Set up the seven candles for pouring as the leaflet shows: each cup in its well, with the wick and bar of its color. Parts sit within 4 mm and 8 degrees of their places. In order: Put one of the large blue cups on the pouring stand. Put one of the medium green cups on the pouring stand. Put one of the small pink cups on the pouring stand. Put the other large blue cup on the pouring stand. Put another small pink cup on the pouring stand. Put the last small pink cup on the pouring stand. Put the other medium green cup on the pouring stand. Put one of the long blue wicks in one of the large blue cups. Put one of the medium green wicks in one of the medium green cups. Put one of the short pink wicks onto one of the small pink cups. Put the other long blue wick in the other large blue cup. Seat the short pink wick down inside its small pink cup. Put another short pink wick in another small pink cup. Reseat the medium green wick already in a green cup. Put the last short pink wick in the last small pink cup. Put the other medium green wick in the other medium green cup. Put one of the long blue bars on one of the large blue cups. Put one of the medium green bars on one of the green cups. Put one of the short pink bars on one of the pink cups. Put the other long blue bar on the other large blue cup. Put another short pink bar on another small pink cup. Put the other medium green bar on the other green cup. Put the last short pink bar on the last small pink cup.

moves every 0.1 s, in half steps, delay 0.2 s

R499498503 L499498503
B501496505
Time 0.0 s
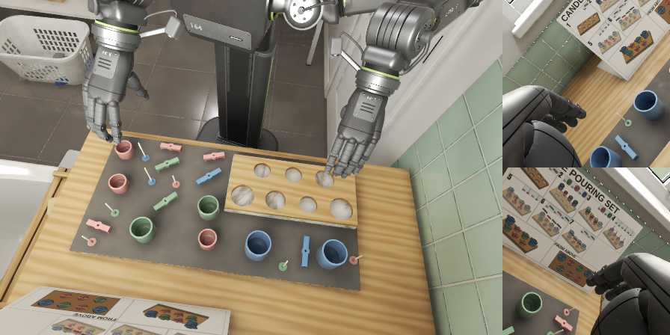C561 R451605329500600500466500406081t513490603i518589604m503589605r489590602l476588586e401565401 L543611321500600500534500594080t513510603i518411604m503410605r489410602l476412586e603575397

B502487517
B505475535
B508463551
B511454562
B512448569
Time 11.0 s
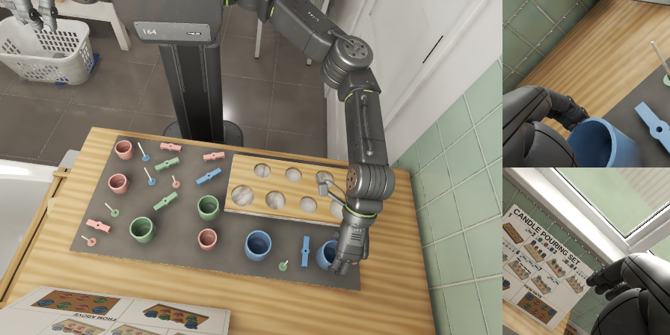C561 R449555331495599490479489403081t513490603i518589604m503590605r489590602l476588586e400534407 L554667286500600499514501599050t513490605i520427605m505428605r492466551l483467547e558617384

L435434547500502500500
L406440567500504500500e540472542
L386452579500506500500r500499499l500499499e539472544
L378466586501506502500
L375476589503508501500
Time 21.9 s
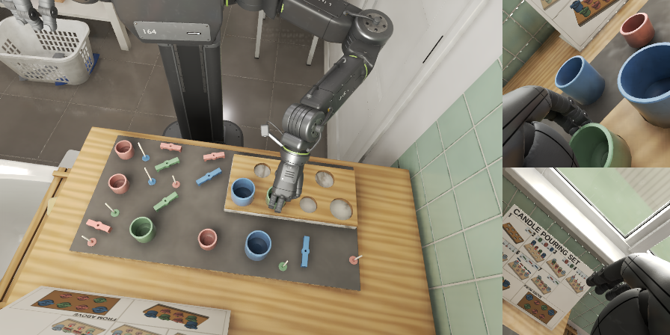C561 R449555331495599490479489403081t513490603i518589604m503590605r489590602l476588586e400534407 L523666320500600500523500597045t513490605i520433605m504433605r492465547l482466543e573614403

L498496501t500502500i500497500m500498500
L494482500t500508499i500492500m500491500r500500502l500500501
L491458497t500507500i500492500m501491500r500500503l501501504
L468440485i500496500m501495500
L437434465t500501500r499499504
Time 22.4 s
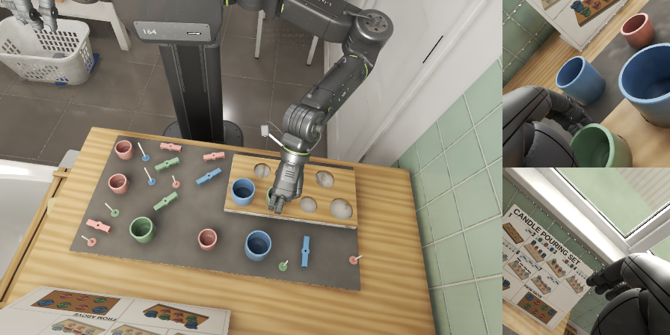C561 R449555331495599490479489403081t513490603i518589604m503590605r489590602l476588586e400534407 L523665320500600500523500597058t513496604i520426606m504426605r492466549l482467544e573614403

L406444446r500500503
L384462431l500500501
L374480424r500500502l500500501
L371496423l500500501e400504395
L372512425r500500501l500500501e392506402
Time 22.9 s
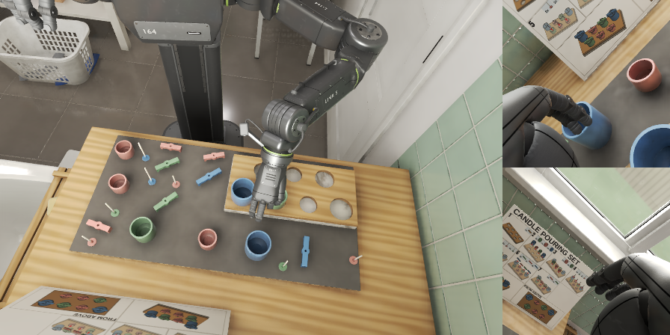C561 R449555331495599490479489403081t513490603i518589604m503590605r489590602l476588586e400534407 L509655311500600500524500597063t513499604i520423605m505423605r492466554l482468548e566612392

L375528428497498499500e387510412
L396544440l500500501
L427562460
L460560479
L483542493498500501500
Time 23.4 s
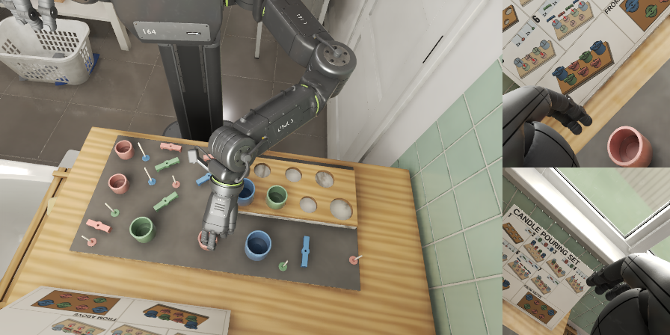C561 R449555331495599490479489403081t513490603i518589604m503590605r489590602l476588586e400534407 L485659297500600501523499597063t513499604i520423605m505423605r492466555l482468550e546613373

hold
hold
hold
hold
hold
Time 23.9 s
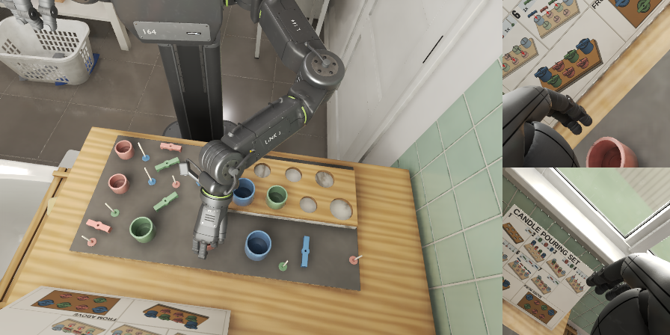C561 R449555331495599490479489403081t513490603i518589604m503590605r489590602l476588586e400534407 L482666295500600500523500597063t513499604i520423605m505423605r492466555l482468550e541617371

hold
hold
L501500502
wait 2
L499512503
L499526503
L499534503
L499532503
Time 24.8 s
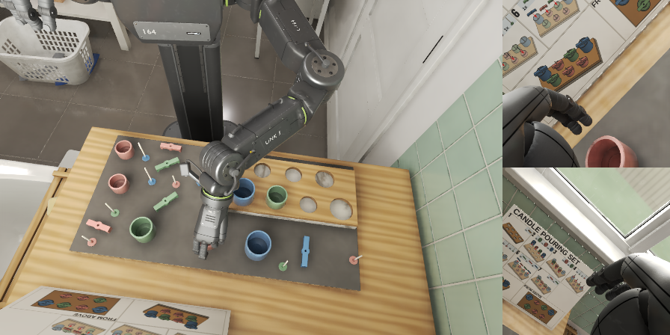C561 R449555331495599490479489403081t513490603i518589604m503590605r489590602l476588586e400534407 L482667295500600500523500597063t513499604i520423605m505423605r492466555l482468550e541618371

L499522503
hold
hold
hold
hold
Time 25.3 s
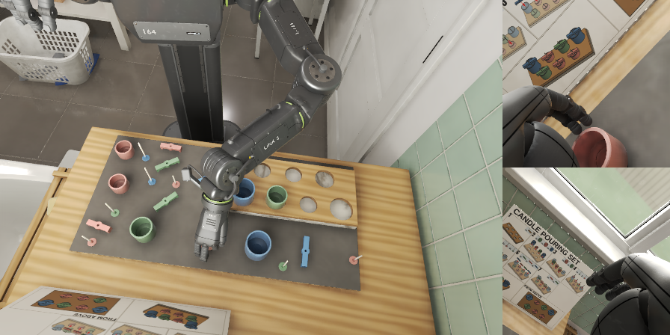C561 R449555331495599490479489403081t513490603i518589604m503590605r489590602l476588586e400534407 L482672295500600500523500597063t513499604i520423605m505423605r492466555l482468550e540621371

Lt500496500i500502500m500503500
Lt500494500i500504500m500505500
Lt499494500i500505500m500505500
Lt499494500i500505500m500505500
Lt500495500i500505500m500505500
Lt500495500i500505500m500505500
Lt500495500i500505500m500505500
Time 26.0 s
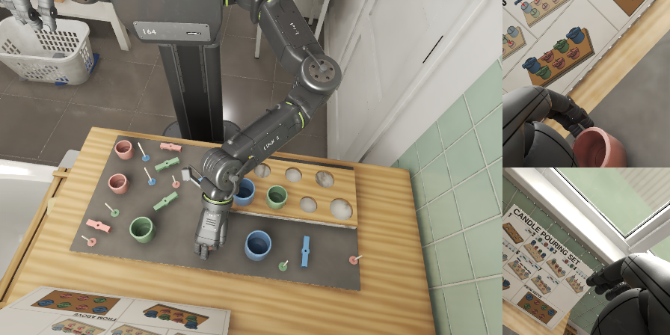C561 R449555331495599490479489403081t513490603i518589604m503590605r489590602l476588586e400534407 L482672295500600500523500597049t512491604i520429605m505429605r492466555l482468550e540621371

Lt500496500i500505500m500505500
Lt500496500i500505500m500505500
Lt500496500i500502500m500502500
Lt501482497i499507499m500507498r500500499l500499499
Lt503470492i499513497m500513496r500500497l501500498
Lt503468490i498516497m500515495l501499498
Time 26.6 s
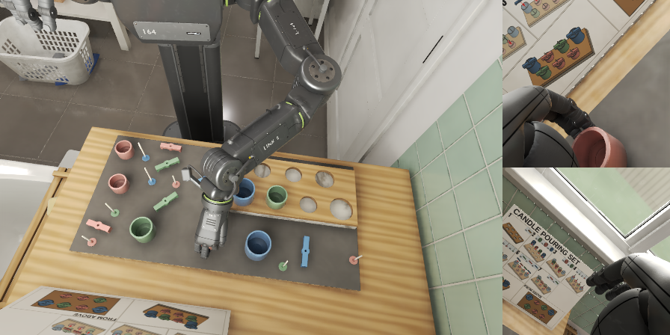C561 R449555331495599490479489403081t513490603i518589604m503590605r489590602l476588586e400534407 L482672295500600500523500597040t512488605i520435606m505436606r492466555l482468550e540621371

Lt503467489i498518496m500517494l501499498
Lr500500498l501500498
Li498519495r500500498l500500498
L501494502r500500498l500500498
L503472503
L513446507r500500498l500500498
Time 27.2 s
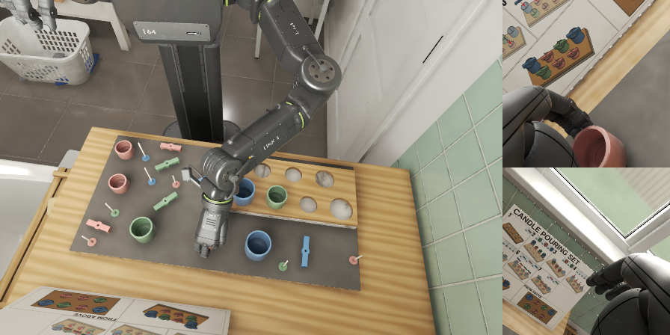C561 R449555331495599490479489403081t513490603i518589604m503590605r489590602l476588586e400534407 L482672295500600500523500597036t513485604i520436605m505436605r492466551l483467546e540621371

L539426517500498500500
L570418529e562456531
L598426539500496500500r499499498l500499499
L617442545500496500500
L628458548502494499500
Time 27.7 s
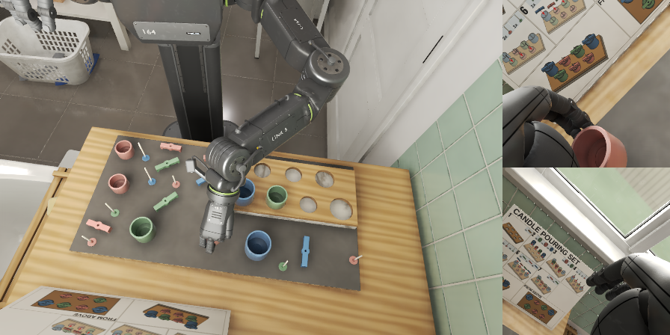C561 R449555331495599490479489403081t513490603i518589604m503590605r489590602l476588586e400534407 L487663296500600500522500598036t513485605i520436605m505436605r492466549l482467544e545616373

L633468551502494499500
L634474553502494499500
L634478553500494500500
L634484553500494500500e566488591
L634492553500494500500e557488589
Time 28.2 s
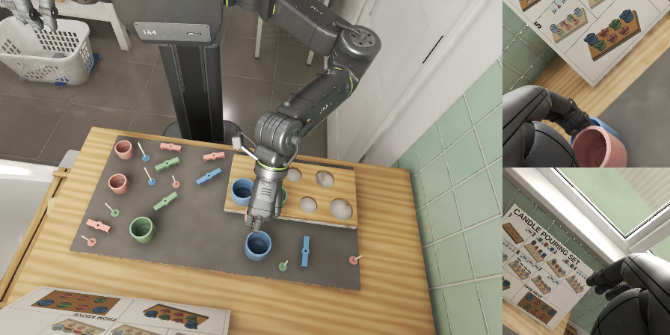C561 R449555331495599490479489403081t513490603i518589604m503590605r489590602l476588586e400534407 L511654305500600500519500598036t513485605i520436605m505436605r491465547l482466543e563612388

L629514550502494499500e550490587
L617536547
L584556535
L551562522
L522548510
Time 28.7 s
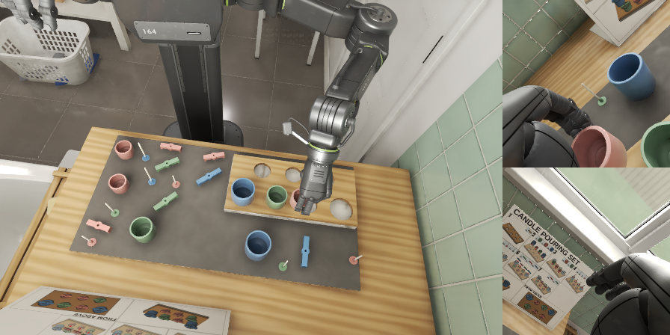C561 R449555331495599490479489403081t513490603i518589604m503590605r489590602l476588586e400534407 L537655315500600500515500599036t513485605i520436605m505436605r491465547l482466543e574610405

hold
hold
hold
hold
hold
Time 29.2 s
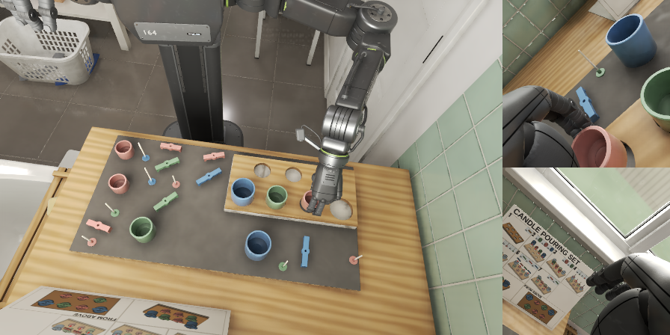C561 R449555331495599490479489403081t513490603i518589604m503590605r489590602l476588586e400535406 L544663317500600500515500599036t513485605i520436605m505437605r491465547l482466543e576612409

hold
L496498501
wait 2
L497504503
L497512503
L497520503
L497524503
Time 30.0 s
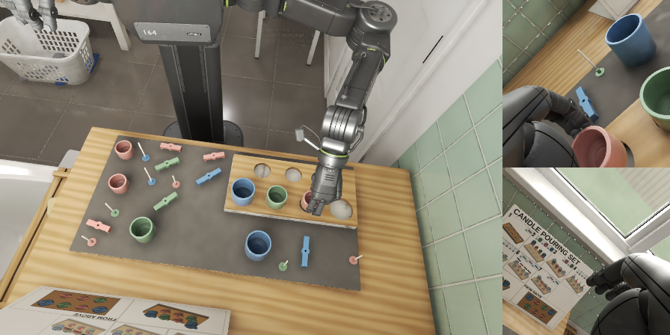C561 R449555331495599490479489403081t513490603i518589604m503590605r489590602l476588586e400535406 L544664317500600500515500599036t513485605i520436605m505437605r491465547l482466543e576612409

L497522503
L497516503
L497512503i499517496m499516495r500499499l500499500
hold
hold
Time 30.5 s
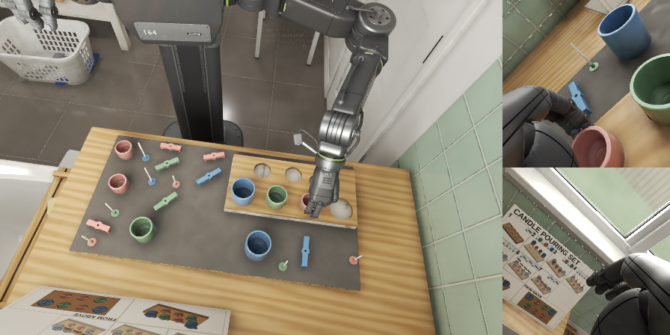C561 R449555331495599490479489403081t513490603i518589604m503590605r489590602l476588586e400535406 L544668317500600500515500599036t512485605i520436605m505437605r491465547l482466543e576613409

hold
L497500503t502474493i498513498m500512497
Lt501491498i499504499m500504499
Lt500501500i500499500m500499500
L498498501t500501500
L498496501t500502500i501499500m500499500
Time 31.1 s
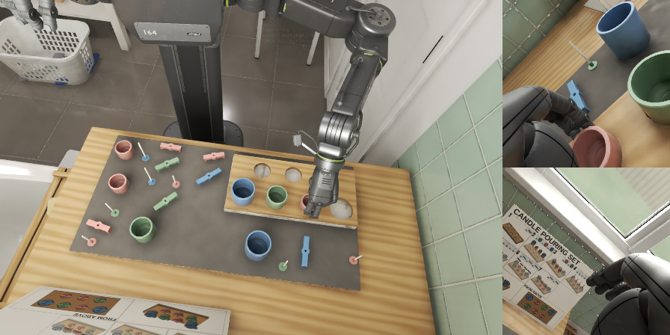C561 R449555331495599490479489403081t513490603i518589604m503590605r489590602l476588586e400535407 L544669317500600500515500599038t512486604i520435605m504436605r491464547l482465543e576613409

L498492501t500502500i500498500m500498500
L493474498t500506500i500494500m500494500r500501501l500501501
L485456492t501510500i500490500m500489500l500500502
L462444472t501513500i500486500m501485500r500500504l500501503
L437442453i499489500r500501503l501502503
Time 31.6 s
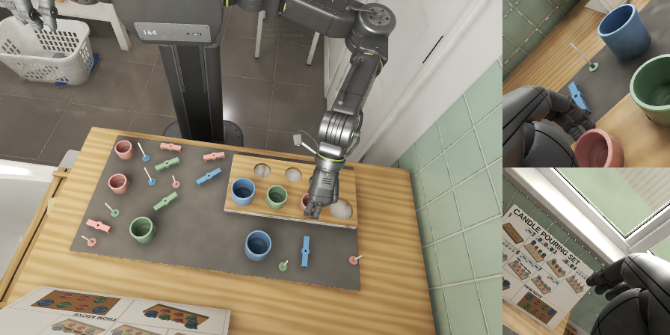C561 R449555331495599490479489403081t513490603i518589604m503590605r489590602l476588586e400535407 L543667317500600500515500599048t512492605i521431605m504431605r491465547l481465543e576613409

L417448434i499495500m501494500r500501506l501502504
L405454425t500502500
L400462420r500500504l500500503
L398470421e429490405
L398482421r500500501
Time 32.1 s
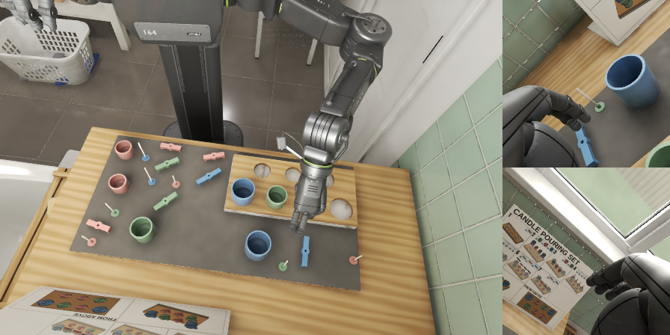C561 R449555331495599490479489403081t513490603i518589604m503590605r489590602l476588586e400535406 L530657306500600501515499599072t513503605i520419605m505418605r492466554l482467549e570612398

L403496425
L426518443
L453536464
L479534486
hold
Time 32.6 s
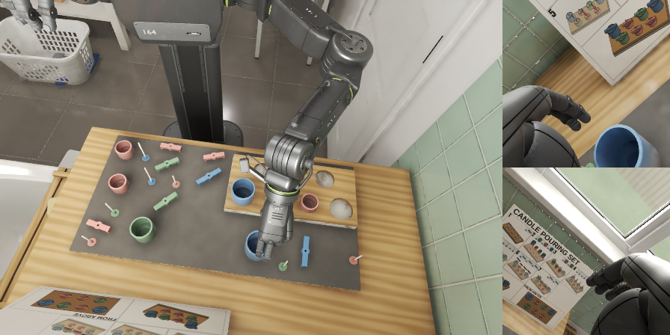C561 R449555331495599490479489403081t513490603i518589604m503590605r489590602l476588586e400534407 L513656292500600501515499599072t513503605i520419605m505418605r492466555l482467550e556612380

hold
hold
hold
hold
L499516503498498501500
L499532503
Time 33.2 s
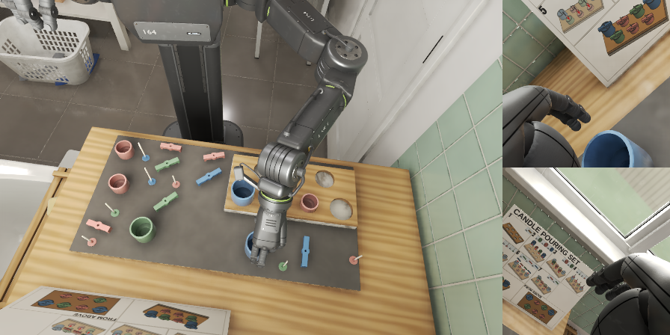C561 R449555331495599490479489403081t513490603i518589604m503590605r489590602l476588586e400534407 L511660290500600500515500599072t513503605i520419605m505418605r492466555l482467550e553614378

L499542503
L499538503
L499526503
hold
hold
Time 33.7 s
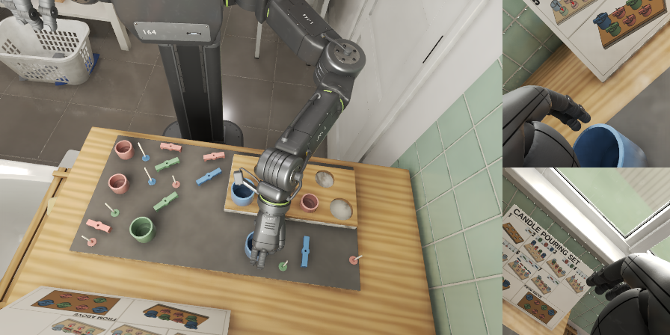C561 R449555331495599490479489403081t513490603i518589604m503590605r489590602l476588586e400534407 L511665290500600500514500599072t513503605i520419605m505418605r492466555l482467550e553616379

hold
hold
Lt500495500i500504500m500504500
hold
Li500504500m500505500
Lt500496500i500504500m500505500
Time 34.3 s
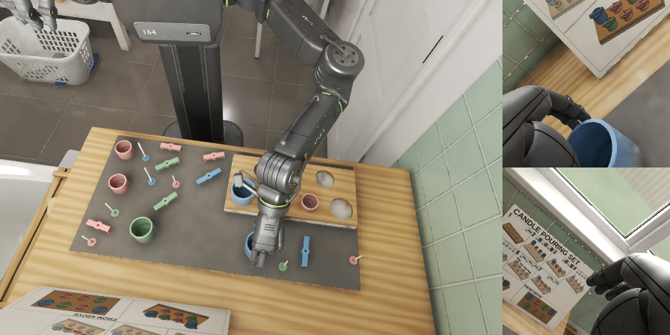C561 R449555331495599490479489403081t513490603i518589604m503590605r489590602l476588586e400534407 L511667290500600499514501599067t513501605i520421606m505420605r492466555l482467550e553617379

Lt500496500i500504500m500505500
Lt500496500i500504500m500505500
Lt500496500i500504500m500505500
Lt500501500i500504500m500505500
Li500505500m500500499
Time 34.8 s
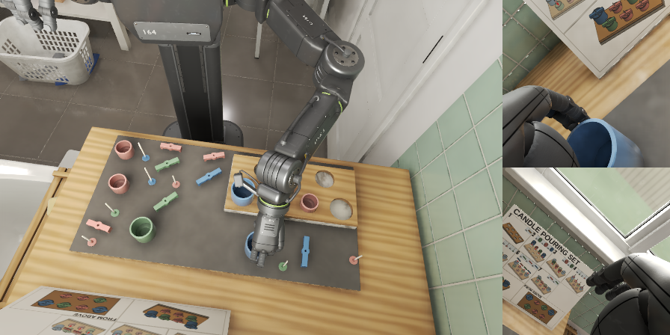C561 R449555331495599490479489403081t513490603i518589604m503590605r489590602l476588586e400534407 L511667290500600499514501599056t513496605i520427605m505427606r492466555l482467550e553617379

Lt500492500i500502500m500503499
Lt501477498i499507499m500508498r500500498l501500498
Lt502466494i499513499m500514497
Lt502466493i499516498m500516496r500500498
Lt502466492i499518498m500519496r500500498l501500498
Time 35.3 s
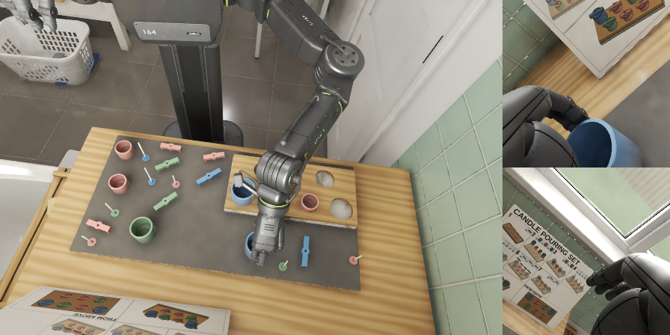C561 R449555331495599490479489403081t513490603i518589604m503590605r489590602l476588586e400534407 L511667290500600500514501599051t513493605i520429605m505429605r492466554l482467549e553617379

Lr500500498
Lm499519496r500500498l500500498
L501484504r500500498l500500498
L509462508
L531442518500498500500r500500498l500500498
L562434531
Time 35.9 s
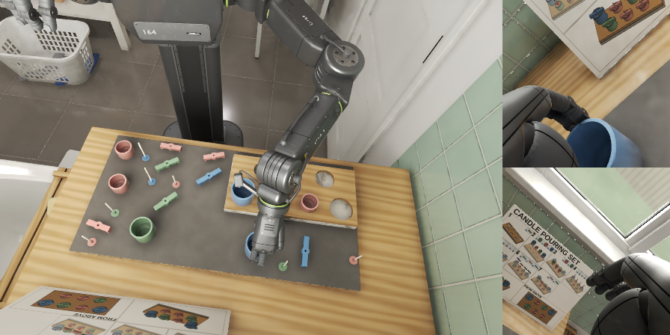C561 R449555331495599490479489403081t513490603i518589604m503590605r489590602l476588586e400534407 L511667290500600500514500599050t513493605i521430605m505430605r492466551l482467546e553617379

L591436545500496500500e558470551
L611446553500496500500r500499498l500499499e568472569
L621458561502494499500e565478574
Re501502497 L626468561502494499500e562482579
L628472561502494499500
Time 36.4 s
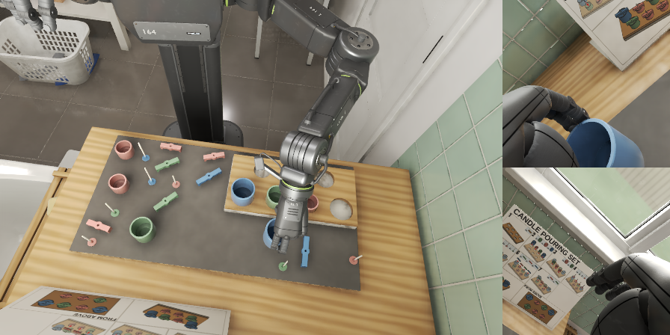C561 R449555331495599490479489403081t513490603i518589604m503590605r489590602l476588586e400534407 L524656296500600499512501599050t513493605i520430605m505430605r492466549l482467544e562612387

L630478560500494500500
L628486561500494500500
L628500561502494499500
L608520552502494499500
L576540537
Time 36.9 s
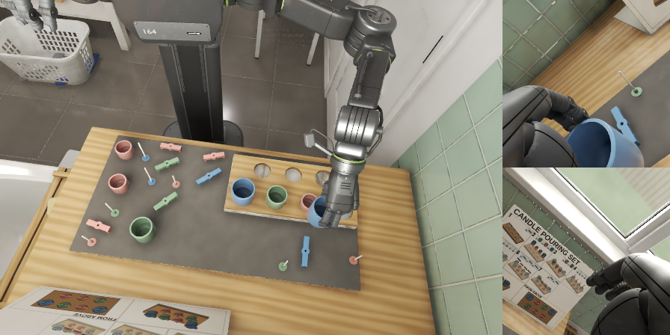C561 R449555331495599490479489403081t513490603i518589604m503590605r489590602l476588586e400534407 L549651307500600499508501600050t513493605i520430605m505430605r492465548l482466543e573609403

L541546523
L516532512
hold
hold
hold
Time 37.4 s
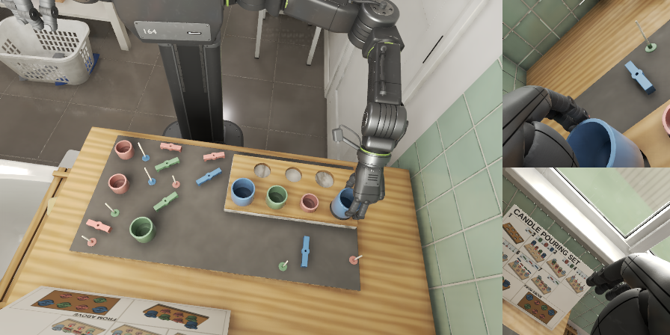C561 R449555331495599490479489403081t513490603i518589604m503590605r489590602l476588586e400534407 L564657314500600500506500600050t513493605i520430605m505430605r492465548l482466543e577611411

hold
L499506503
L499514503
L499520503
L499522503
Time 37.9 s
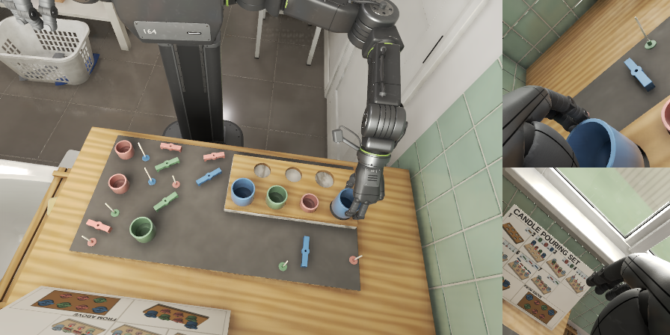C561 R449555331495599490479489403081t513490603i518589604m503590605r489590602l476588586e400534407 L565658315500600500505500600050t513493605i520430605m505430605r492465548l482466543e577611412

L497520503
L497516503
L497510503
hold
hold
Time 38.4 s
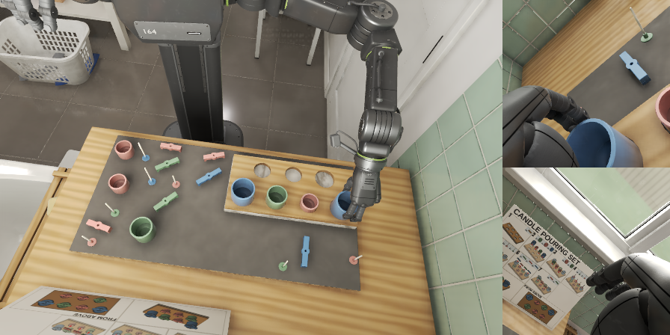C561 R449555331495599490479489403081t513490603i518589604m503590605r489590602l476588586e400534407 L565663315500600500505500600050t513493605i520430605m505430605r492465548l482466543e577612412

hold
L499500503t501482498i499509499m500509498
Lt500501500i500501500m500501500
Li500499500m500499500
L499498503t500501500i500498500m500498500
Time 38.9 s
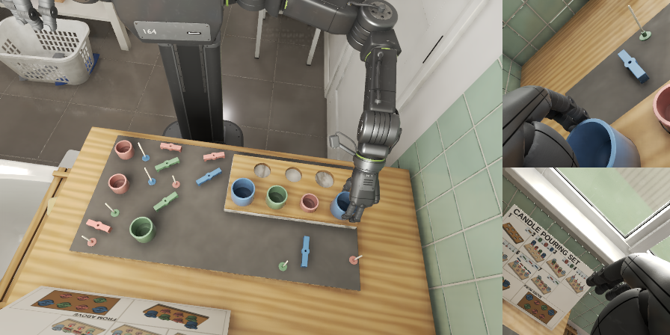C561 R449555331495599490479489403081t513490603i518589604m503590605r489590602l476588586e400534407 L565664315500600500505500600051t513494605i520430605m505430605r492465548l482466543e577612412

L499496503t500501500i500498500m500498500
L496492501t500502500i500497500m500497500
L492470502t500507499i500492500m500492500r500500502l500500502
L480448504t500507500r500501503l500501503
L445438506500502500500t500504500
L407442510500504500500i499499500r500501505l500501504e497486490
